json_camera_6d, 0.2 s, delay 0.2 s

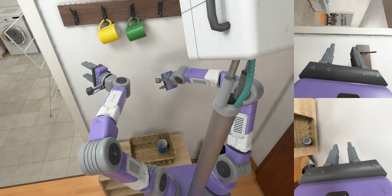R 83 -82 1103, -40 14 91, -33 -94 0, 29. L -276 -128 843, -79 -40 47, 6 -81 -58, 50. Camera 1417, -4 -73 -68
{"right": {"position": [0.083, -0.082, 1.103], "rotation": [-0.857, 0.301, -0.419, -0.330, -0.944, -0.002], "gripper": 0.029}, "left": {"position": [-0.276, -0.128, 0.843], "rotation": [-0.610, 0.428, -0.667, 0.063, -0.813, -0.579], "gripper": 0.050}}

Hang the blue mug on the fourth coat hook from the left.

{"right": {"position": [0.090, -0.003, 1.163], "rotation": [-0.923, 0.311, -0.227, -0.360, -0.906, 0.222], "gripper": 0.029}, "left": {"position": [-0.276, -0.128, 0.843], "rotation": [-0.611, 0.428, -0.666, 0.063, -0.813, -0.579], "gripper": 0.050}}
